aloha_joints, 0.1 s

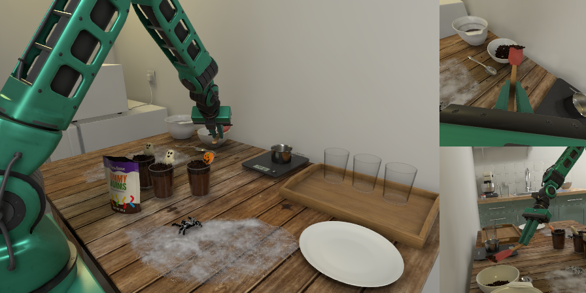R joints 11 29 23 113 -11 -2 152, 941 145 114, 58 43 -69, 60 -80 0, 16. Camera 244 -617 427, 64 69 -33, 73 -69 -3
[0.186, 0.505, 0.403, 1.980, -0.192, -0.032, 2.658, 0.13]

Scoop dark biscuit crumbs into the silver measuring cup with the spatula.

[0.247, 0.480, 0.384, 2.003, -0.240, -0.016, 2.629, 0.00]
